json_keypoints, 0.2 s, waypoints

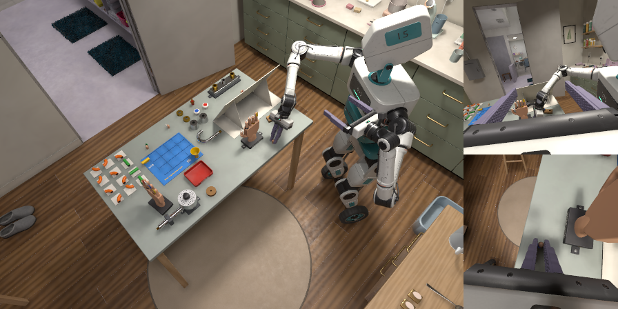R 543 -53 29, 33 24 -91, 59 -81 0, 17. L 326 146 472, 38 -92 -11, -92 -38 -2, 128. Base. Camera 871 992 1526, -4 -56 -83, -98 18 -7
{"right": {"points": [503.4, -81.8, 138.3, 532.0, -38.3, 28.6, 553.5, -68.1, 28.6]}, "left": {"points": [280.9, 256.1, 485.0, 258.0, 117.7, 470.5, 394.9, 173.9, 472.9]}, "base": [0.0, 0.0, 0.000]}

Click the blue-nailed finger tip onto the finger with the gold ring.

{"right": {"points": [503.2, -81.8, 155.2, 536.8, -45.1, 45.6, 548.6, -61.3, 45.6]}, "left": {"points": [280.7, 256.1, 485.0, 257.8, 117.7, 470.6, 394.7, 174.0, 473.0]}}
